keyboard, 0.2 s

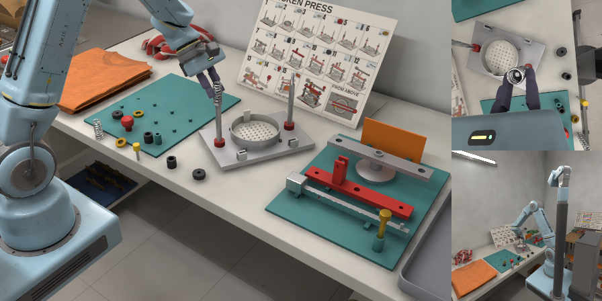R -42 555 996, 45 81 -37, -62 -1 -78, 22. Base. Camera 1580, -1 59 81, 100 2 0

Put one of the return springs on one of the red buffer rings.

> f26 x22
